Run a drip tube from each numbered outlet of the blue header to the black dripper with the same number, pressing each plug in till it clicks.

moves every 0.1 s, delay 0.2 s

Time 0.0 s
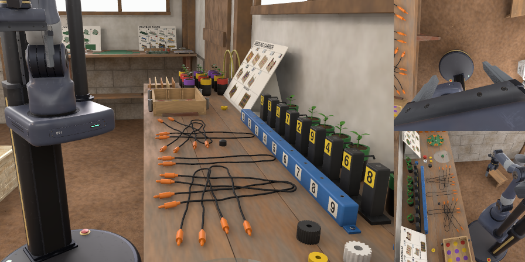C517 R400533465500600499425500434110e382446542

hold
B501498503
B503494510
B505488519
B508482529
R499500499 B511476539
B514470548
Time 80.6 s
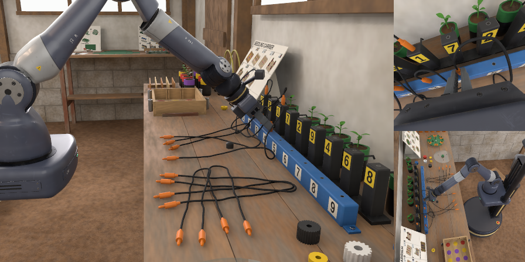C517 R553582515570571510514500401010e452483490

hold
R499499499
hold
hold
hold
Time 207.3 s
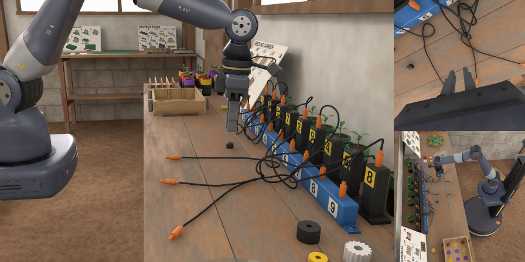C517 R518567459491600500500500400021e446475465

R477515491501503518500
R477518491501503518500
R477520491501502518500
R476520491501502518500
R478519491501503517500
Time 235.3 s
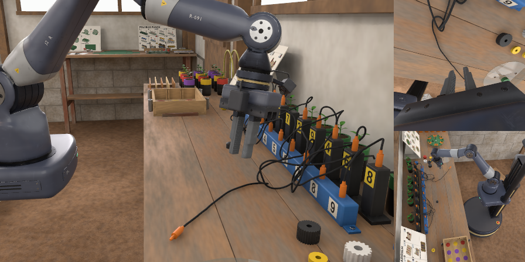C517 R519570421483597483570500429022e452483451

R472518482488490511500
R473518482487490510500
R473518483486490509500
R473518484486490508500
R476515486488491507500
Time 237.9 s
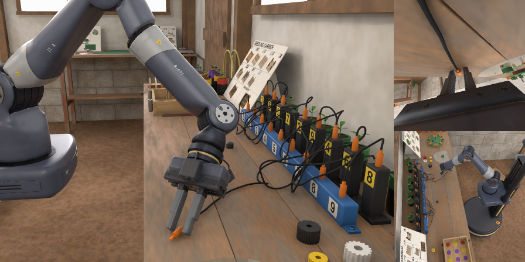C517 R491595395468571437589500455022e457489448

hold
hold
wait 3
R499487501504501498500
R500472503508501496500
R507462513511503494500
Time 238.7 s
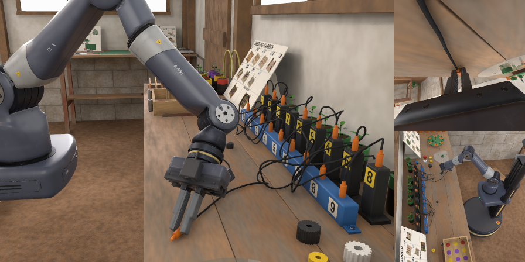C517 R491595395469571437589500455011e457489448

R515463525513506493500
R522467535513508493500
R524473540511509494500
R526475543511510493500
R526476543511510492500
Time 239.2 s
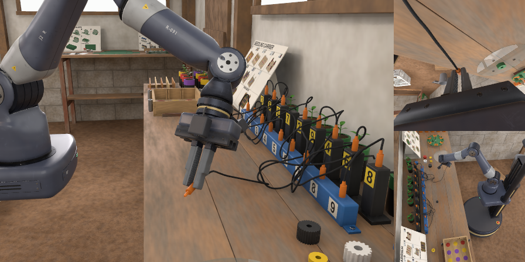C517 R499576407473586457585499447011e448478451

R526475542510510492500
R526475542510510492500
R526475543510510491500
R526476543510510491500
R527476544509510490500
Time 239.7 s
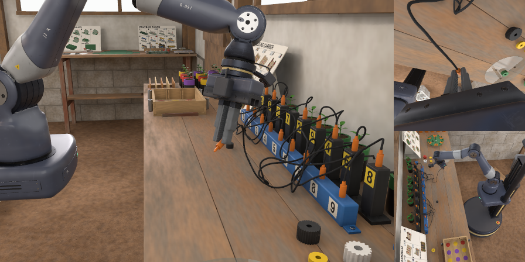C517 R513563430481596478574500432011e447476458

R527478544509511490500
R528478545509511489500
R528480544509510489500
R528482545509510488500
R528484545508510487500
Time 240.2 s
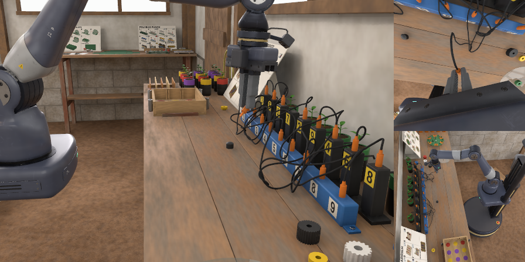C517 R528551455497600497559500419011e447476463

R528486545507510487500
R529488546507511486500
R529491546507511485500
R528493544506510485500
R528496544506510485500
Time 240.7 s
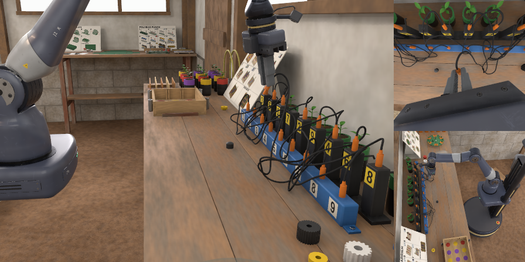C517 R544543480521597509542500409011e448476471

R528499544505510485500
R529500544504510484500
R528501543504510484500
R526509541504509484500
R523518535503508484500
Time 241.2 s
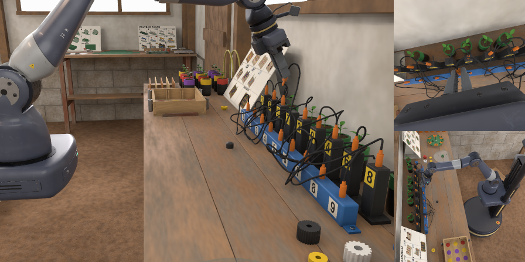C517 R560542504549586512523500403011e449477480

R515528521501505487500
R508534509501502491500
R503532501501500494500
R500525499500500495500
R499516499500500497500
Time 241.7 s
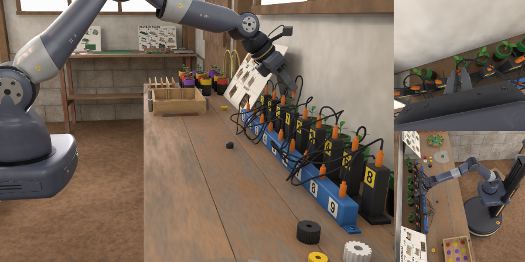C517 R569555518568573510513501401011e453483489

R499509499
hold
hold
hold
hold
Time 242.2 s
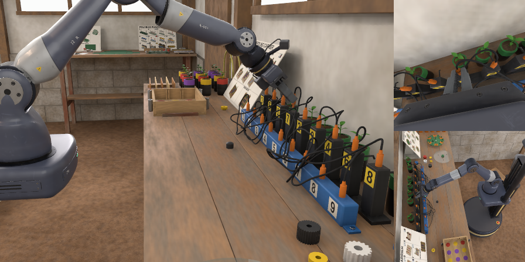C517 R569562517570571510513500401011e454485490

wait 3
R499502499
R499504498
R499505498
R499505499
R499507499
R499508499
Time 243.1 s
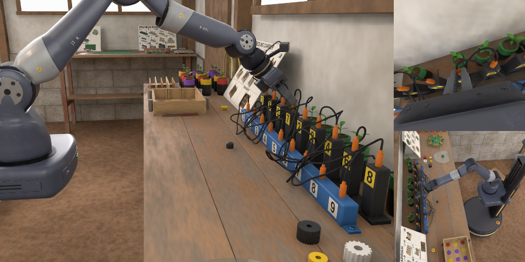C517 R569564517570571510513500401011e455485490

R498511499500500500500
R498513499
R498515499
R498517499
R499508499
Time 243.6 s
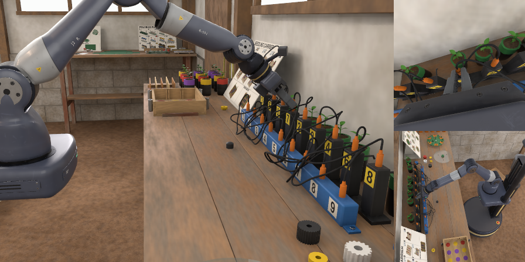C517 R569566517572569510514500401011e455486490

R499499499
R500497499
hold
hold
hold
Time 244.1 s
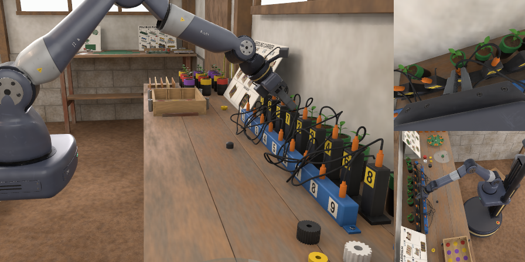C517 R569567517570571510514500401011e456487490

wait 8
R499496499
hold
hold
R499499499500500500500
hold
hold
hold
hold
hold
hold
hold
R499499499500500500510
hold
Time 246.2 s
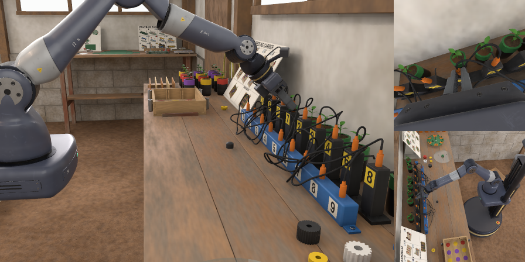C517 R569567517570571510514500401011e456487490

hold
hold
R497498499
R489488498500500499500
R480477497500500499529
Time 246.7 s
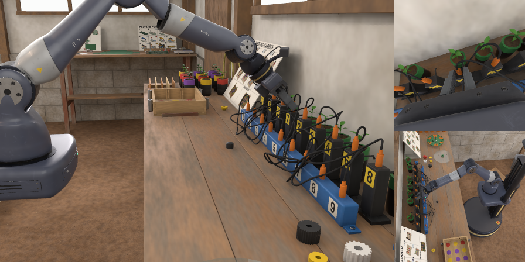C517 R569567517570571510514500401021e456487490

R471470496500500501500
R465468495500500504500
R460467494499500508500
R459467493498500510500
R462470494499500510500
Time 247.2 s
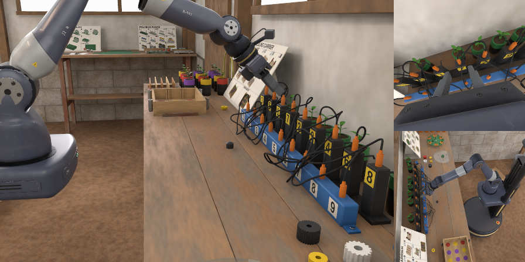C517 R555553515568573510514500401048e445475487

R468475495499500509500
R477482496499500507500
R485489498
R493495499500500502500
hold
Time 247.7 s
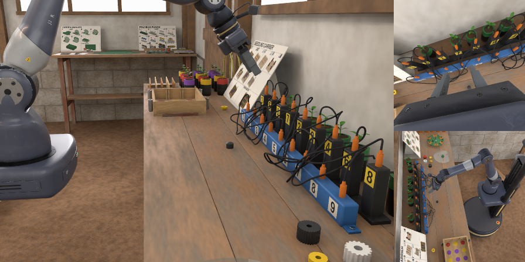C517 R539541513556582508513500401050e430465484

hold
hold
hold
hold
hold
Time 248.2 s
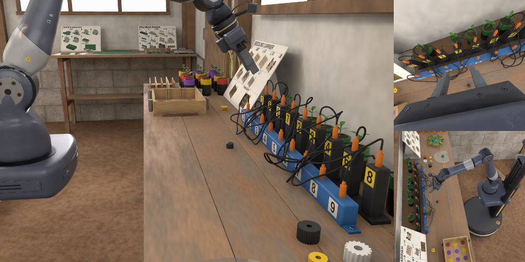C517 R538540513555583508514500401050e429464483

hold
hold
hold
hold
hold
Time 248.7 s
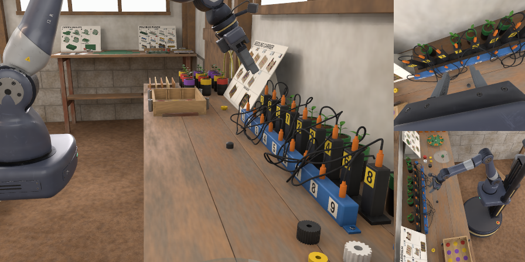C517 R538540513555583508514500401050e429464483

done
